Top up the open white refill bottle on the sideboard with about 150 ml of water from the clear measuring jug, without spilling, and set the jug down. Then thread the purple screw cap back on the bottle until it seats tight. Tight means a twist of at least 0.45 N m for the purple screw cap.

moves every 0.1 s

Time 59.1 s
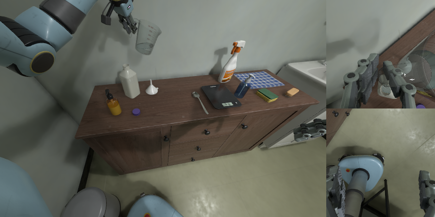C546 R612576287498600497581500441104e568540226 L467533412510581557582526449008e420523320

L553499497496510492500
L553501496496510492500
L551507495497510492500
L549515494497509491500
L541526491496509491500
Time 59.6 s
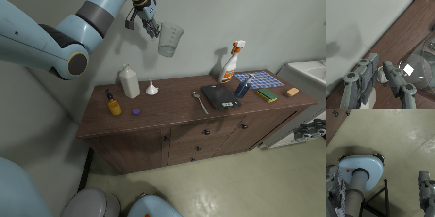C546 R612576287498600497581500441104e568540226 L491537411528582550575513436008e439526321

L531536490497510492500
L521544488497510492500
L514548487496509492500
L510549487496508493500
L509549488497508494500
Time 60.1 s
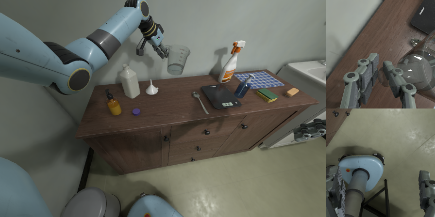C546 R612576287498600497581500441104e568540226 L504561405547580537563499423008e441533315

L508549488497508494500
L508549488497507494500
L507550487497506494500
L507549488498506495500
L506546490498505496500
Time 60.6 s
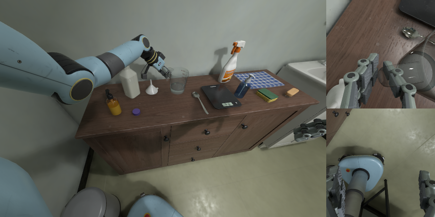C546 R612576287498600497581500441104e568540226 L509585400558577528553491416008e443536310

L504542492498504497500
L502536494498502498500
L500531496
L499524498
L499518499
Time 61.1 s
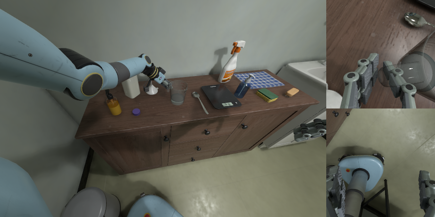C546 R612576287498600497581500441104e568540226 L511603397561575525550488414008e449535312

L499511499
hold
L498501499
hold
hold
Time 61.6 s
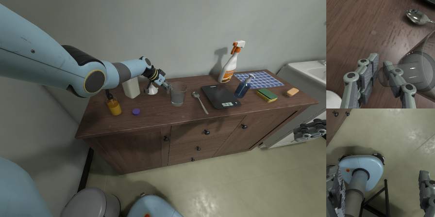C546 R612576287498600497581500441104e568540226 L510606398561575525550488414008e450533313

L500499500500500500500
hold
hold
hold
hold
